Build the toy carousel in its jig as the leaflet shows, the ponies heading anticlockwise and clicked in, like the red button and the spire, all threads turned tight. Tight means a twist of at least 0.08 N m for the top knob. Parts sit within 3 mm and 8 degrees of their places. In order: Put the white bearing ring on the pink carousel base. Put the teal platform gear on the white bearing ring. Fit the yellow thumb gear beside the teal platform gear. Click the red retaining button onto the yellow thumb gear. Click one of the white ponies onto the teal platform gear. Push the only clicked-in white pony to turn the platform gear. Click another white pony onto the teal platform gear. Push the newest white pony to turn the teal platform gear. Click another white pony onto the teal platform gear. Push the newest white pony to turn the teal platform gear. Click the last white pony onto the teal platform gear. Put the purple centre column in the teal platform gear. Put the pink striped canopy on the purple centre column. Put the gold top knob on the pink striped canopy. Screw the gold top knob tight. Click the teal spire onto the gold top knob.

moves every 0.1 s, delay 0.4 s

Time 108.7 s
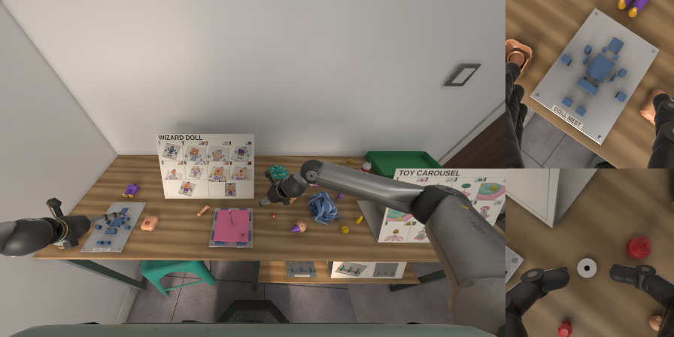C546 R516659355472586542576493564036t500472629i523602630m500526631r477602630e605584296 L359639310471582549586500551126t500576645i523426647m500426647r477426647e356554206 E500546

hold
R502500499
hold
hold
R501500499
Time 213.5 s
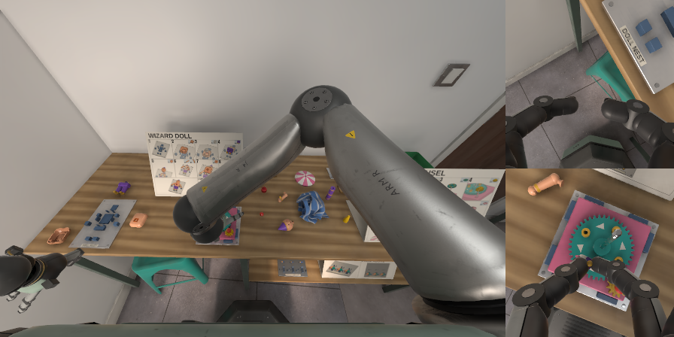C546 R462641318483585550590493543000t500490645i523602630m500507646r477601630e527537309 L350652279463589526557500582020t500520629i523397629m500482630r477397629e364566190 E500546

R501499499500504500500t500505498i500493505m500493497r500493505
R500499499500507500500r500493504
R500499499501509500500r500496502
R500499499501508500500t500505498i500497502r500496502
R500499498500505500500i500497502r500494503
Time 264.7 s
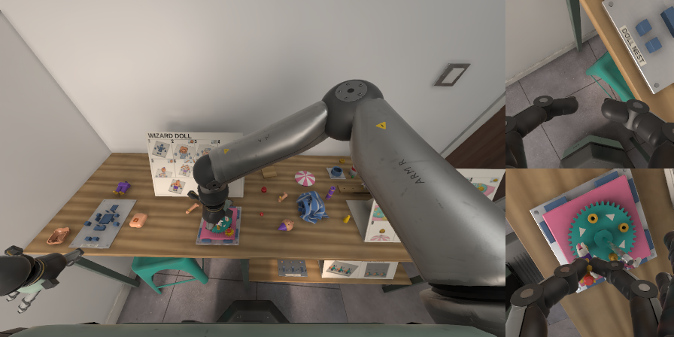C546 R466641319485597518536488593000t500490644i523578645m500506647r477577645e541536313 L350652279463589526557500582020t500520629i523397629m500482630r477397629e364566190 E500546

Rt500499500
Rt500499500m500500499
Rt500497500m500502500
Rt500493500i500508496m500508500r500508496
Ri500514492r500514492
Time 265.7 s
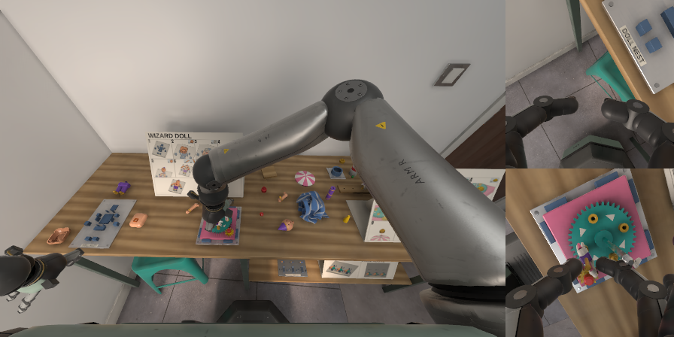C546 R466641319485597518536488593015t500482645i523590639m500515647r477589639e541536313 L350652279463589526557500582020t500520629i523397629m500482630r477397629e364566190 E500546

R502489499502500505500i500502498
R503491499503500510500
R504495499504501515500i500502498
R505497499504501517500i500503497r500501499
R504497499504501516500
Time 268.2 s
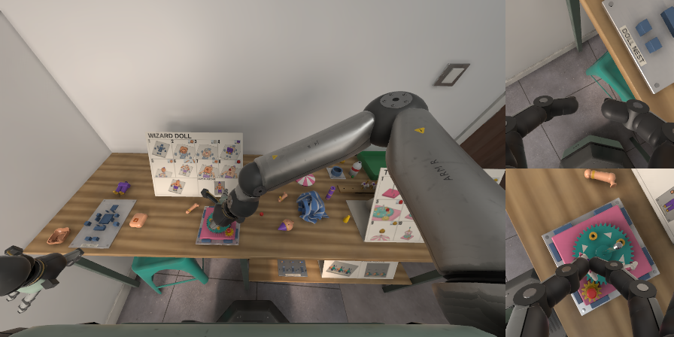C546 R466639318455585528541492591000t500491645i523600632m500505647r477602629e564542316 L349652279463589526557500582020t500520629i523397629m500482630r477397629e364566190 E500546

Ri500502498r500496503
Ri500500499r500499500
Rr500502498
hold
Rt500504499i500501500m500493498
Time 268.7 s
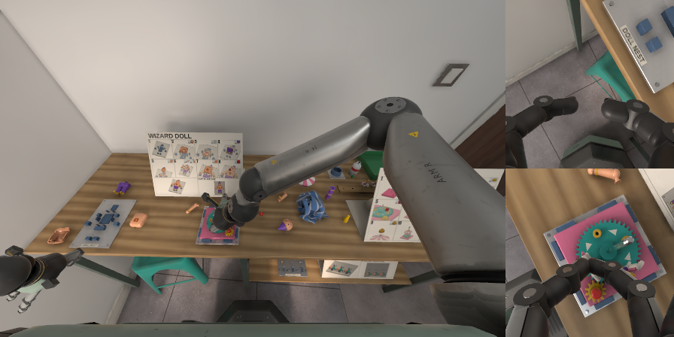C546 R466640317454584528541492591000t500492644i523595635m500503646r477594637e563544316 L349652280463589526557500582020t500520629i523397629m500482630r477397629e363566191 E500546

R502504500t500502500i500501500m500497499r500499500
R502498501t500499500m500500501r500498501
R501494503i500499500m500501500
R501490504i500499500
R501490502t500498500i500501499m500503500r500502499
Rt500494500i500505497m500507500r500504497
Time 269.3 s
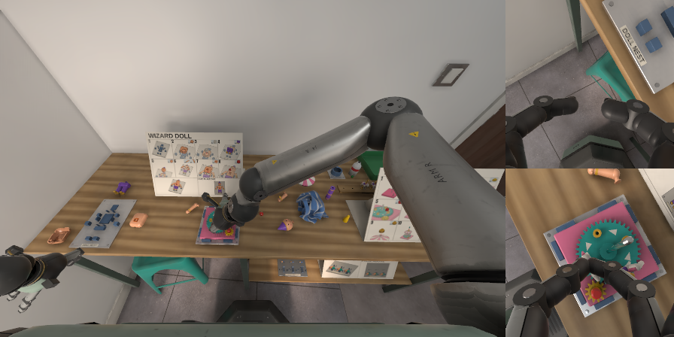C546 R466640317454584528541492591000t500492644i523595635m500504646r477594635e563543316 L349652280463589526557500582020t500520629i523397629m500482630r477397629e363566191 E500546

Rt500490500i500506496m500510500r500506496
Ri500505496m500509500r500506496
Rt500495500i500503497r500505496
Ri500504497m500503500
R501501499i500503498
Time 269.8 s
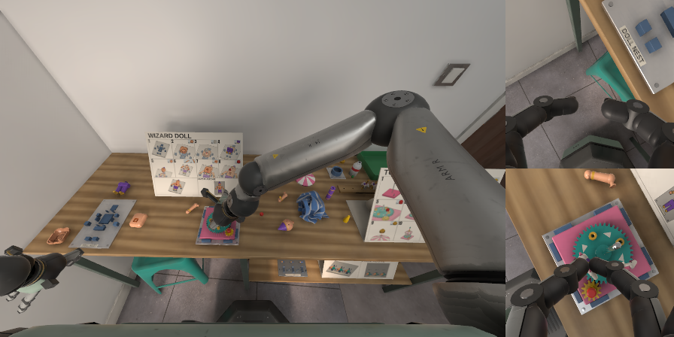C546 R466637318455585528541492591003t500488644i523598633m500509646r477596634e564541315 L349652279463589526557500582020t500520629i523397629m500482630r477397629e364566190 E500546

R501505499i500503497m500501500r500503497
R501509499r500503498
R501510499i500502498
R501508499r500503497
R501504499r500502498
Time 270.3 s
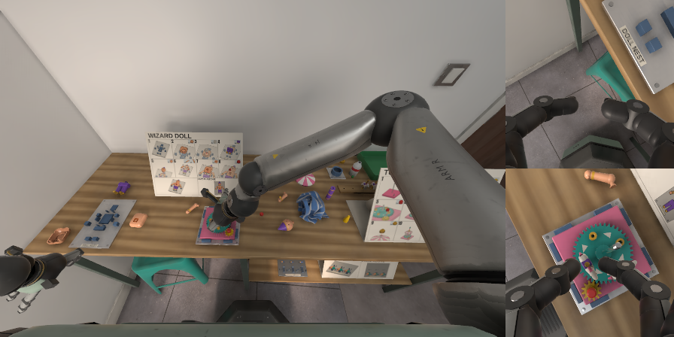C546 R466637319455585528541492591017t500482644i523602630m500516646r477599632e564542316 L349652279463589526557500582020t500520629i523397629m500482630r477397629e364566190 E500546

Rr500501499
hold
hold
Rt500501500i500502498m500498500
Rt500504500m500495500
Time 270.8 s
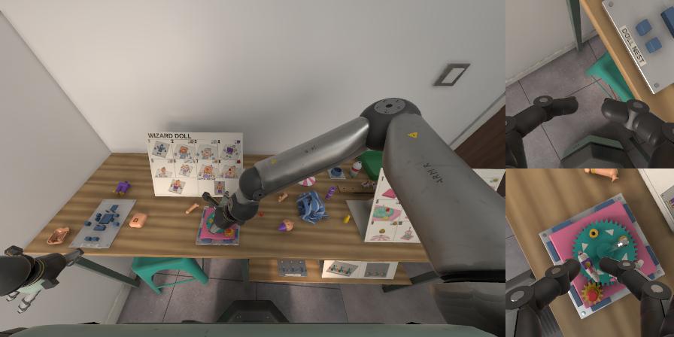C546 R466642318455585528541492591018t500482644i523601631m500517647r477603629e563545316 L349652279463589526557500582020t500520629i523397629m500482630r477397629e364566190 E500546

hold
Rt500504500i500502498m500495500
Rt500504501m500495500
Rt500504501m500495500
Rt500504500m500495500
Rt500505500m500495500
Rt500502499m500498499
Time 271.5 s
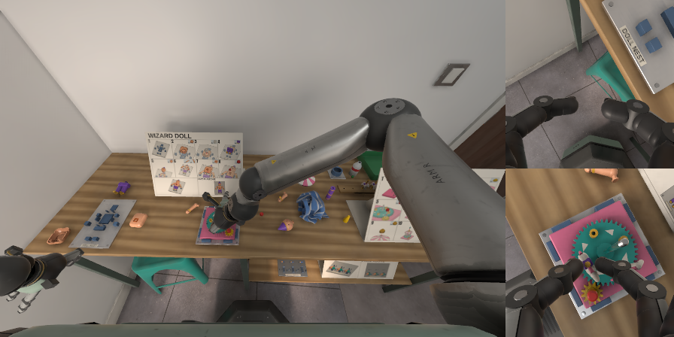C546 R466642318455585528541492591008t500486644i523600631m500512647r477603629e564545316 L349652279463589526557500582020t500520629i523397629m500482630r477397629e364566190 E500546

Rt500505498i500501499m500493496r500498502
Rt500508496i500498502m500488493r500494505
Rt500509496i500494505m500486493
Rt500509496i500493505r500494505
Ri500493505r500494505
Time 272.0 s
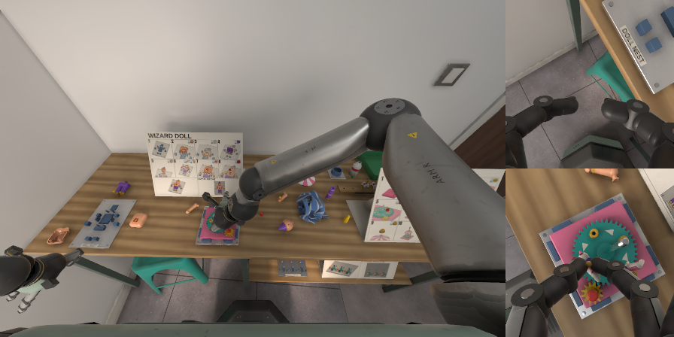C546 R466642318455585528541492591001t500489645i523600631m500507647r477602629e564545316 L349652279463589526557500582020t500520629i523397629m500482630r477397629e364566190 E500546

R503499499i500495504r500493505
R506499500t500507497i500493504m500489495r500493505
R510499502t500505498m500493497r500494504
R513499504t500504499i500498501m500495498r500496503
R513499507i500498501r500498501
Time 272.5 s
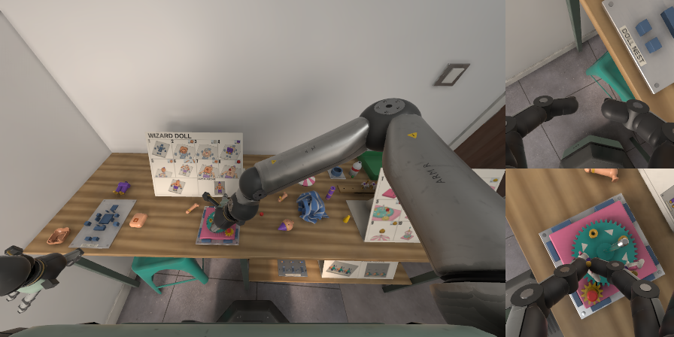C546 R467642318455585528541492591000t500490645i523591638m500506646r477593637e564545316 L349652279463589526557500582020t500520629i523397629m500482630r477397629e364566190 E500546

R512500510r500501499
R509500512i500499500m500494498r500504497
R506499512r500501499
R504499510
R502500508
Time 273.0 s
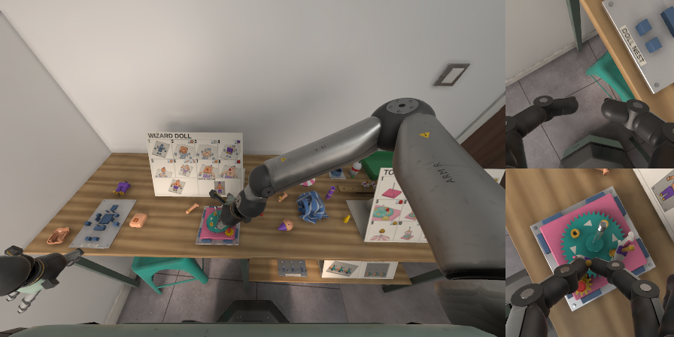C546 R472642322455585528541492591000t500490645i523585642m500507646r477587641e570544315 L349652279463589526557500582020t500520629i523397629m500482630r477397629e364566190 E500546

Ri500501500m500495498r500498501
Rt500503498r500498501
Rt500503499
hold
hold
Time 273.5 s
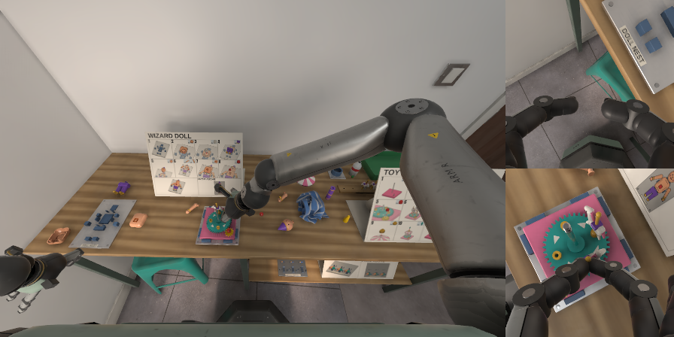C546 R474642327455585528541492591000t500492644i523586641m500504646r477588640e573544315 L349652279463589526557500582020t500520629i523397629m500482630r477397629e364566190 E500546

hold
Rm500497499
Rt500501500m500499500
Rt500499500m500500499
Rm500501500
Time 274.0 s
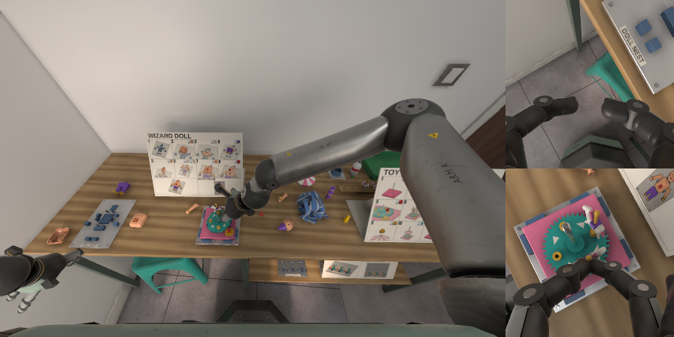C546 R474642327455585528541492591000t500493644i523586641m500504646r477586641e573544315 L349652279463589526557500582020t500520629i523397629m500482630r477397629e364566190 E500546

Rt500498500
Rt500498500m500501500
Rt500496500m500503500
Rt500493500i500505497m500508500r500505497
Rt500491500i500510493m500513500r500510493
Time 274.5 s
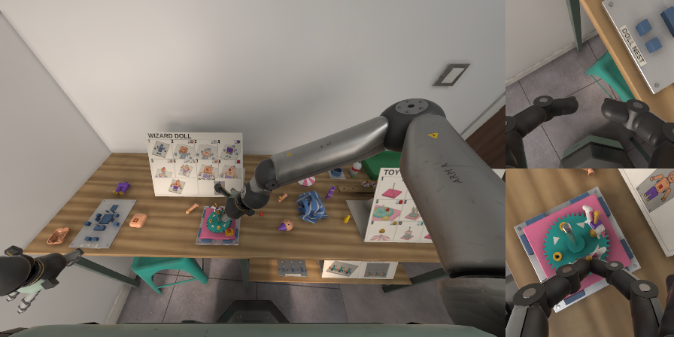C546 R474642327455585528541492591000t500492644i523586641m500506646r477586641e573544315 L349652279463589526557500582020t500520629i523397629m500482630r477397629e364566190 E500546

R501499499t500493501i500512492m500510501r500512492
Ri500511492m500505501r500510492
Ri500507494r500507495
Ri500504496r500503497
R501495499t500499500i500503498r500504496
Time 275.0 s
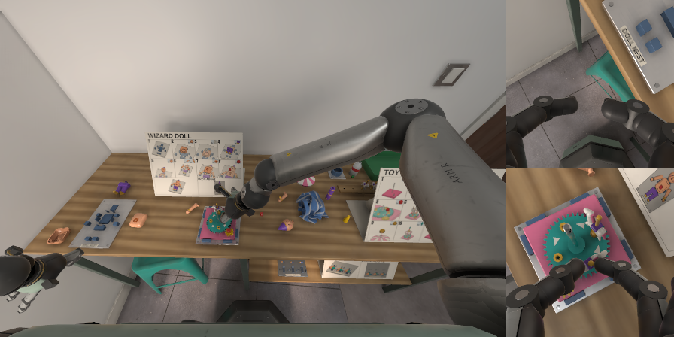C546 R474642327455585528541492591015t500484644i523594636m500516646r477595635e573544315 L349652279463589526557500582020t500520629i523397629m500482630r477397629e364566190 E500546

R501490499
R501488499
R501490499
R501494499
hold
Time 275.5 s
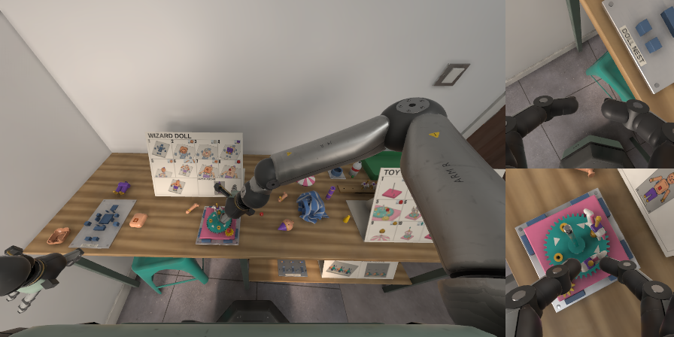C546 R474640327455585528541492591018t500482645i523601631m500517647r477599632e573543314 L349652279463589526557500582020t500520629i523397629m500482630r477397629e364566190 E500546

hold
R501489500
R502478501
R510473509499503499500
R518475519499506499500
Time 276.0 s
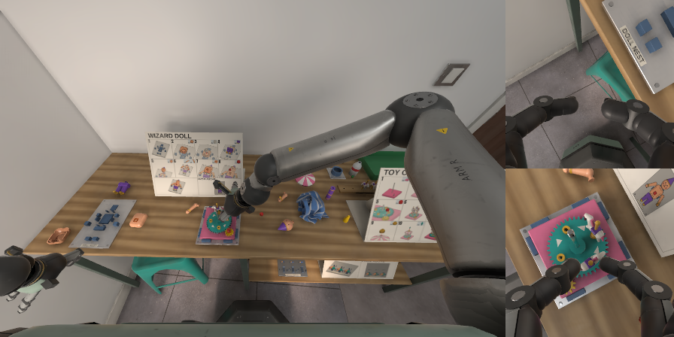C546 R474637327455585528541492591018t500482645i523603629m500517647r477599633e573541314 L349652279463589526557500582020t500520629i523397629m500482630r477397629e364566190 E500546

R527485528499509499500e516487493
R534495533499511498500
R538500533499513498500
R541502530499514498500
R542502525499514498500
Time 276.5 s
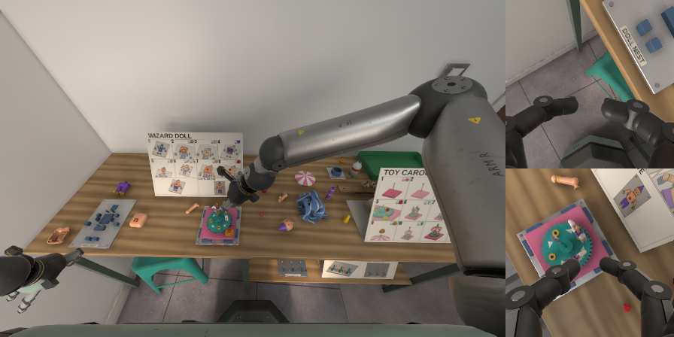C546 R481626335458586530548493587018t500481645i523603629m500517647r477599633e579533311 L349652279463589526557500582020t500520629i523397629m500482630r477397629e364566190 E500546

R545501523499516498500
R546502518498516498500
R549503516498517497500
R548503514498517498500e517498491
R549503513498517498500e516498491
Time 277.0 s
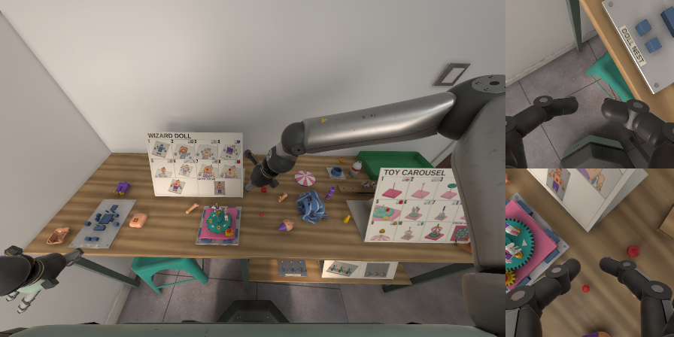C546 R503627351470588538569493572018t500481645i523603629m500517647r477599633e591533307 L349652279463589526557500582020t500520629i523397629m500482630r477397629e364566190 E500546

R549504512498517498500e516500491
R548503511498517498500
R549503512498517498500
R549503513498517499500
R549504512497517499500
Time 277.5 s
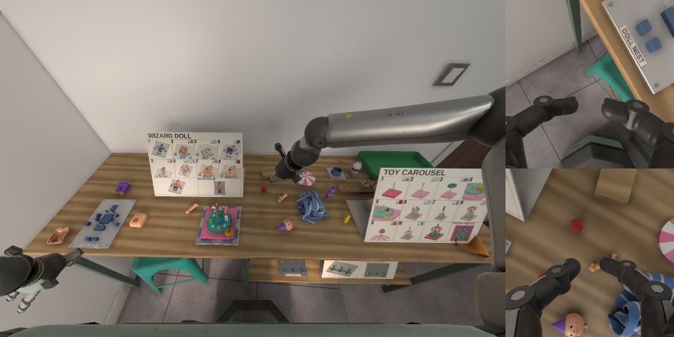C546 R530629359486590541588493546018t500481645i523603629m500517647r477599633e601532302 L349652279463589526557500582020t500520629i523397629m500482630r477397629e364566190 E500546

R549504512497517499500
R549503512497516499500
R550503513497517499500e507502495
R549503512498517500500e505503497
R549503512498517500500e504503498
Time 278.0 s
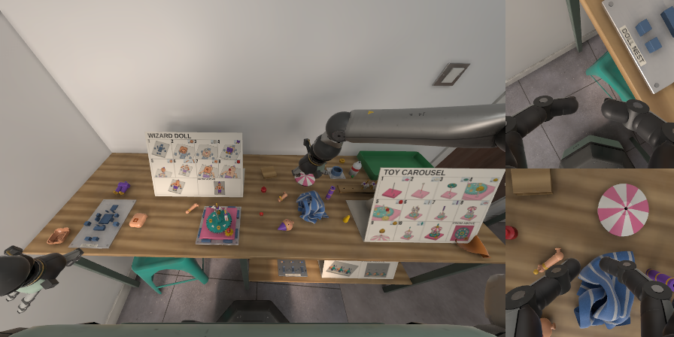C546 R556631367501592538598493516018t500481645i523603629m500517647r477599633e609535297 L349652279463589526557500582020t500520629i523397629m500482630r477397629e363566190 E500546

R550504512497517500500e502506500
R549503513497517500500e502515502
R550504511498517500500
R549504508498517500500
R550502505498518500500
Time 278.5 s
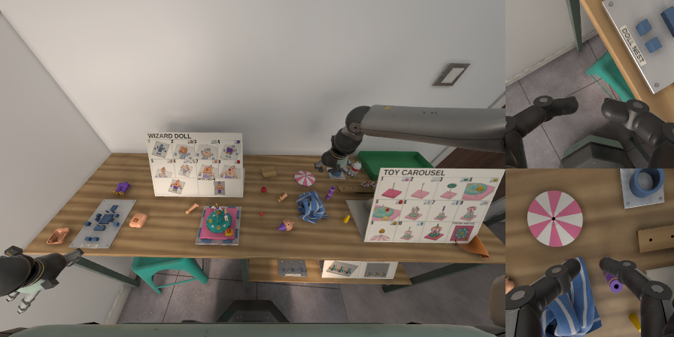C546 R584633374512594531599493484018t500481645i523603629m500517647r477599633e613537295 L349652279463589526557500582020t500520629i523397629m500482630r477397629e363566190 E500546

R549501500498517501500
R550501490498517501500
R547501482498516501500
R538503480498513501500
R531507480498511500500
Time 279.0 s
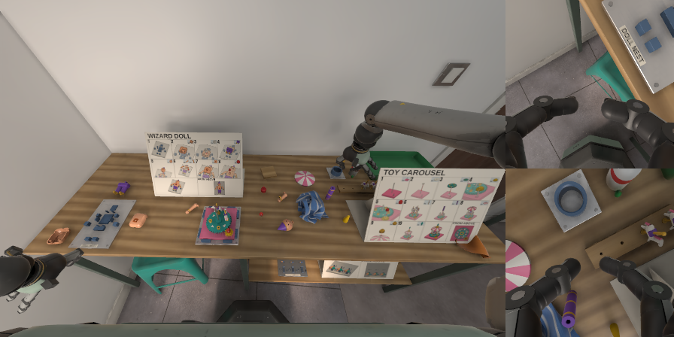C546 R611635378519596521588493453018t500481645i523603629m500517647r477599633e614542295 L349652279463589526557500582020t500520629i523397629m500482630r477397629e363566189 E500546

R517512488
R505515496500502500500
R500510499
hold
R500499499
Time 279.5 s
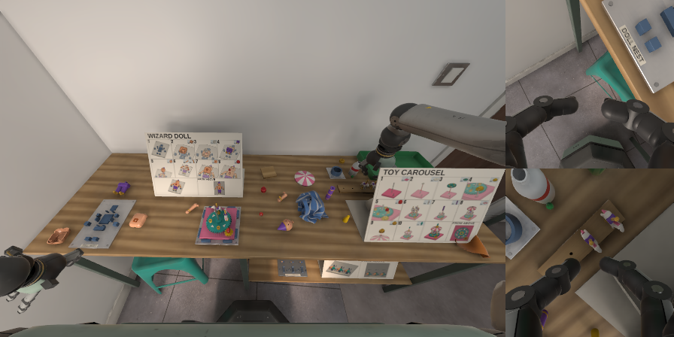C546 R630639369521597513576492435018t500481645i523603629m500517647r477599633e619545291 L349652279463589526557500582020t500520629i523397629m500482630r477397629e363566190 E500546

hold
hold
hold
R499500499
hold
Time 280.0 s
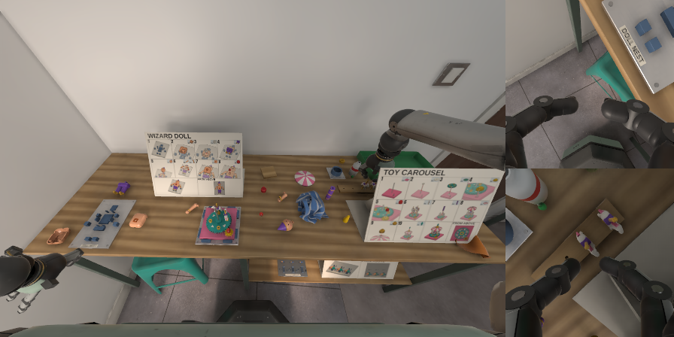C546 R630642369521597513575492435018t500481645i523603629m500517647r477599633e619547291 L349652279463589526557500582020t500520629i523397629m500482630r477397629e363566190 E500546

R499499499
hold
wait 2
R505503503
R508507507
R507510506
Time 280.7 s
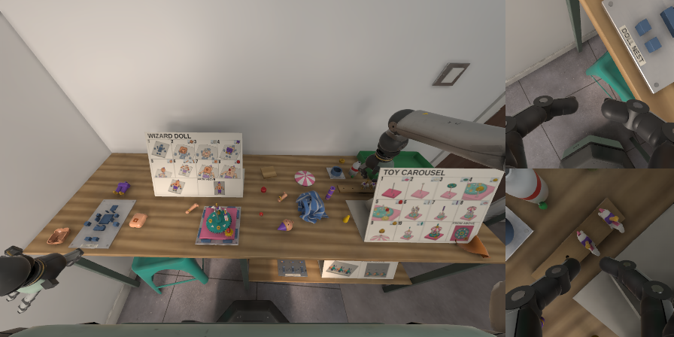C546 R629642369521597513575492435018t500481645i523603629m500517647r477599633e619547291 L349652279463589526557500582020t500520629i523397629m500482630r477397629e363566190 E500546

R504512503501500500500
R503512500
R501510499
R500505499
hold
hold
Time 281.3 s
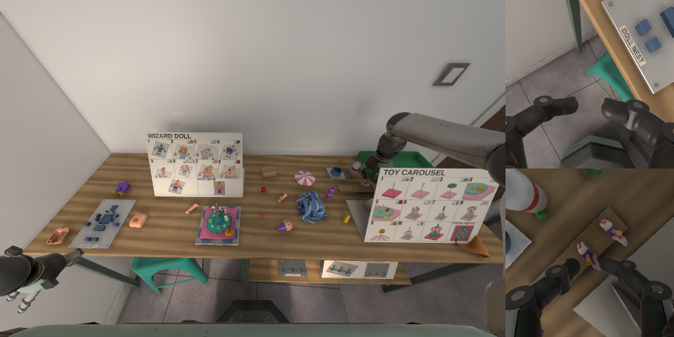C546 R632647372521597513575493435018t500481645i523603629m500517647r477599633e616550293 L349652279463589526557500582020t500520629i523397629m500482630r477397629e363566189 E500546

Rt500502500m500498500
R500499498t500505500m500495500
hold
Rt500505500m500495500
Rt500505500m500495500
Rt500505500m500495500
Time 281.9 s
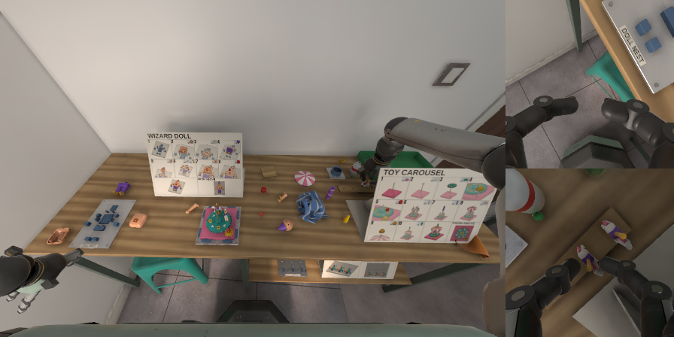C546 R632649372521597514575493435015t500483645i523603629m500516647r477599633e616551294 L349652279463589526557500582020t500520629i523397629m500482630r477397629e363566189 E500546

Rt500505500m500495500
Rt500505500m500495500
Rt500502499i500499501m500496498r500504497
Rt500506497i500496504m500489495r500502499
Rt500509495i500494505m500484491r500497502
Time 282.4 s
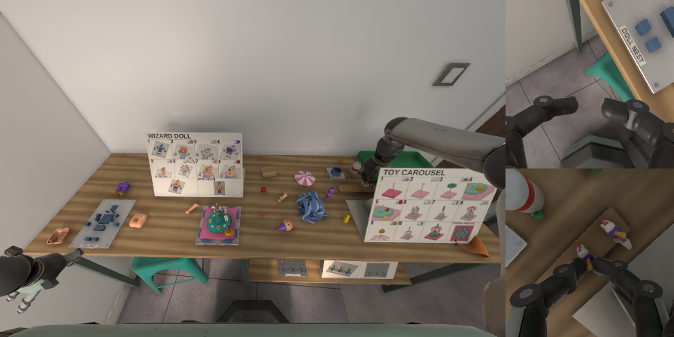C546 R632649372521597514575493435002t500490645i523603629m500509647r477599633e616551294 L349652279463589526557500582020t500520629i523397629m500482630r477397629e363566189 E500546

Rt500510495i500494505m500484492r500493506
Rt500511495i500494505m500484492r500493506
Ri500494505r500495503
Ri500493505r500496503
hold
hold
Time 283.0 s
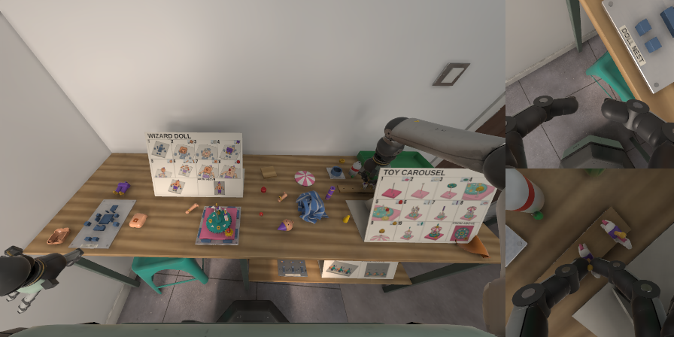C546 R632649372521597514575493435000t500491645i523597634m500507646r477594636e616551294 L349652279463589526557500582020t500520629i523397629m500482630r477397629e363566189 E500546

R500495499i500495503
R500489499
R500484499i500495503
R500482499
R500484499
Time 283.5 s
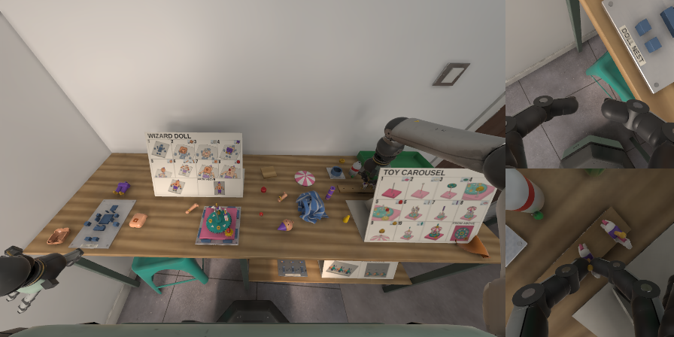C546 R632648372521597514575493435000t500491645i523589640m500507646r477589640e617551293 L349652279463589526557500582020t500520629i523397629m500482630r477397629e363566189 E500546

R500487499
R500493499i500498501m500484493r500499500
hold
R501499499
Ri500498501r500496502
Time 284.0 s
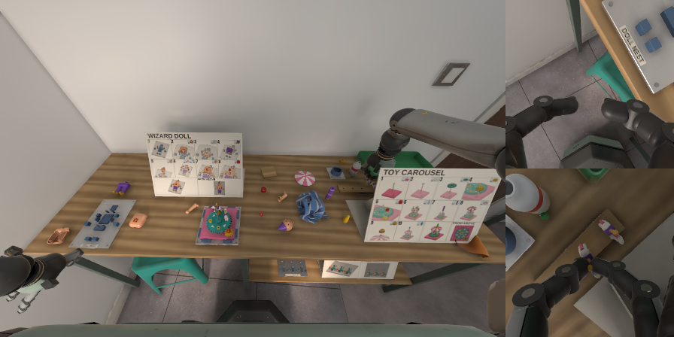C546 R632640372521597514575493435000t500491645i523584643m500507646r477589640e618547292 L349652279463589526557500582020t500520629i523397629m500482630r477397629e363566190 E500546

Rm500484492r500494503
hold
R499493499r500495503
R498483500i500499500r500495502
R494472502500498500500
R488465506500496500500
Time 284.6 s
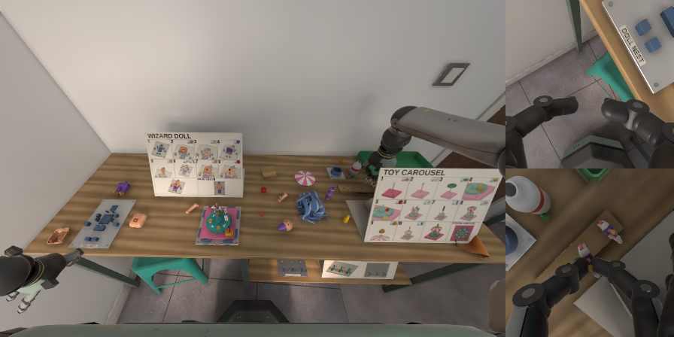C546 R632640372521597514575493435000t500491645i523582644m500508647r477584642e618547292 L349652279463589526557500582020t500520629i523397629m500482630r477397629e363566190 E500546

R482466509500494500500i500498501
R479473511499493499500
R477480511499492499500e485488510
R476484510500492500500e487488508
R470486507500490500500
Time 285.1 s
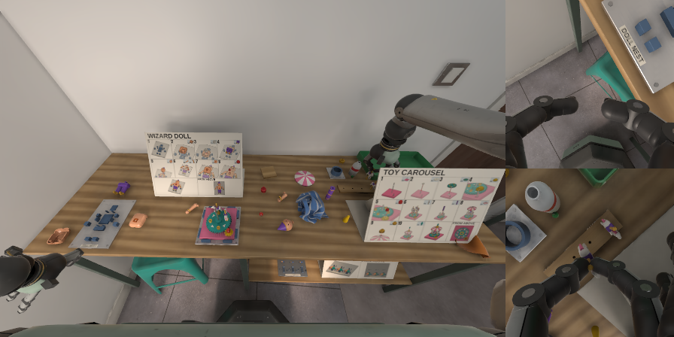C546 R628627374521597515578493438000t500491645i523580644m500508646r477578645e616540293 L349652279463589526557500582020t500520629i523397629m500482630r477397629e363566190 E500546

R461487503500487500500
R454489498500484501500
R451492493500483501500
R450495489500483500500
R450497486500483500500
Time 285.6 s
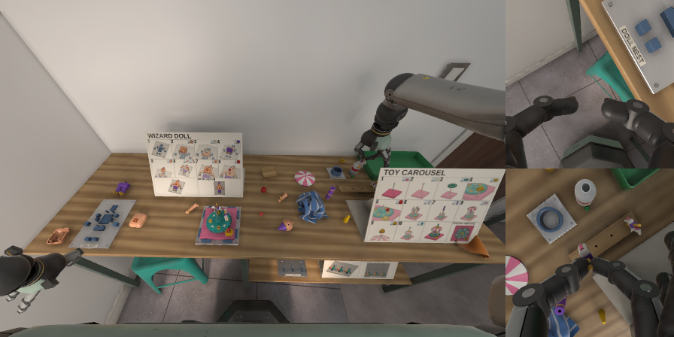C546 R613618379519597517588491452000t500491645i523578645m500508646r477578645e610534296 L349652279463589526557500582020t500520629i523397629m500482630r477397629e363566189 E500546

R452499484499484500500
R452500483499484501500
R452500483500483501500
R453500483500484500500e489494506
R451499483499484500500
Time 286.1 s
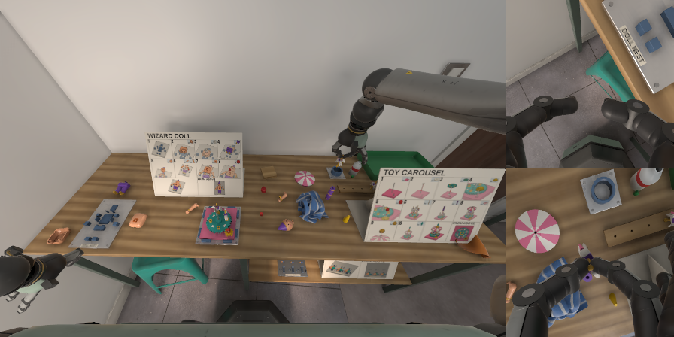C546 R586615375513597523598491482000t500491645i523578645m500508646r477578645e610530295 L349652279463589526557500582020t500520629i523397629m500482630r477397629e363566190 E500546

R451499484499483500500
R452499484500483501500
R453499483500484501500
R453499483500484500500
R453500484500484500500
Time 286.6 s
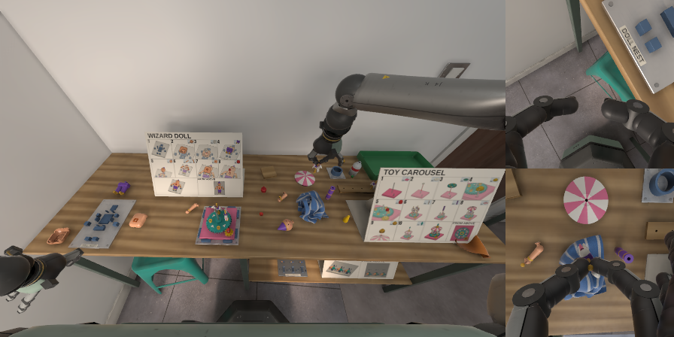C546 R559615366506597525599490513000t500491645i523578645m500508646r477578645e604528299 L349652279463589526557500582020t500520629i523397629m500482630r477397629e363566190 E500546

R452500484500484501500e475495511
R452500484500483501500
R452499484500483500500
R452499483499484500500
R453499483500484501500
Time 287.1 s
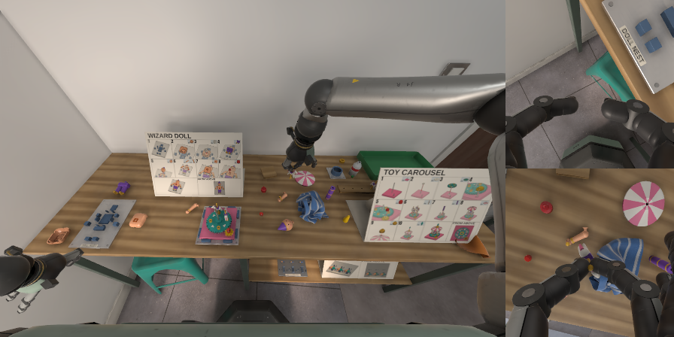C546 R532615357499597525590490543000t500491645i523578645m500508646r477578645e593526304 L349652279463589526557500582020t500520629i523397629m500482630r477397629e364566190 E500546

R453500483500483501500
R453500481500484500500
R454500478500485500500
R456501474500485501500
R460503471500486501500
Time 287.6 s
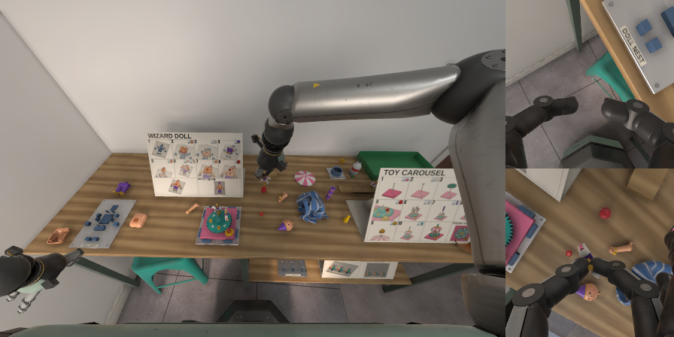C546 R505615349491597524572490569000t500491645i523578645m500508646r477578645e577525309 L349652279463589526557500582020t500520629i523397629m500482630r477397629e364566190 E500546

R463504467501487500500
R465505464501488500500
R469510464500489501500
R474519467500491501500
R482528476500494500500
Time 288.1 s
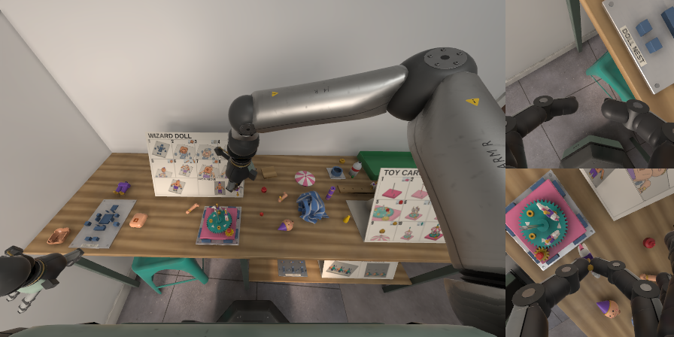C546 R480617335485597520549490586000t500491645i523578645m500508646r477578645e559525312 L349652279463589526557500582020t500520629i523397629m500482630r477397629e364566190 E500546

R491537488500497500500
R499537496e488520503
R501527498500499501500
R501516498
hold
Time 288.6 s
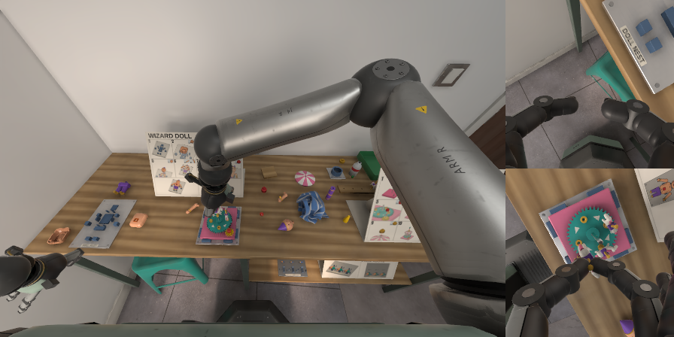C546 R466628319482597518534489593000t500491645i523578645m500508646r477578645e547533313 L350652279463589526557500582020t500520629i523397629m500482630r477397629e364566190 E500546

hold
R501499499
hold
hold
hold
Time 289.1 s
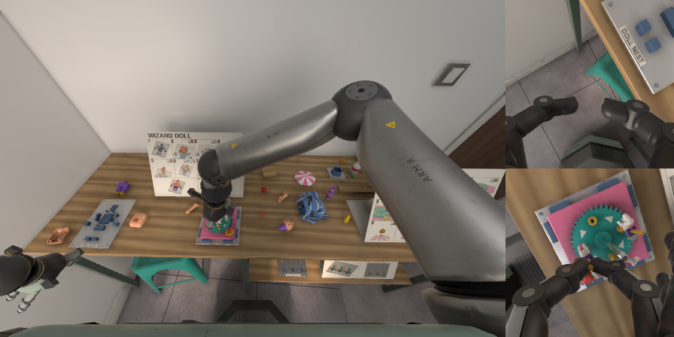C546 R465638319481597517533490594000t500491645i523578645m500508646r477578645e545536314 L350652279463589526557500582020t500520629i523397629m500482630r477397629e364566190 E500546

R503499499
hold
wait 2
R500502499
R500505498501499500500
R500506498
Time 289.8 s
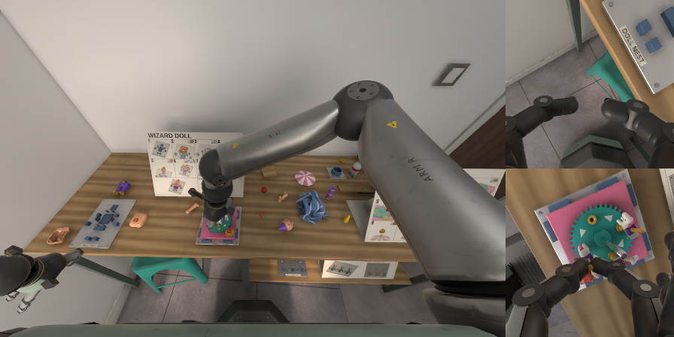C546 R466638319481597517533490594000t500491645i523578645m500508646r477578645e546536314 L350652279463589526557500582020t500520629i523397629m500482630r477397629e364566190 E500546

R501504499
R501502499
hold
hold
hold
Rt500505498m500492496
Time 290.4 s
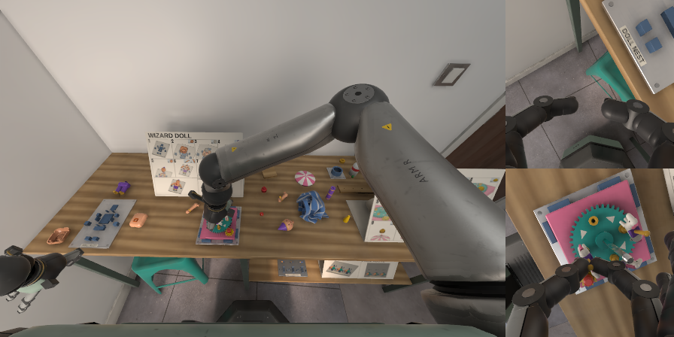C546 R466641319481597518532489594000t500491645i523578645m500508646r477578645e545538314 L350652279463589526557500582020t500520629i523397629m500482630r477397629e364566190 E500546

Rt500501500m500499500
Rt500499500m500501500
hold
Rt500499499m500500499
Rt500499499m500501499
Rt500495500i500502499m500505500r500502499
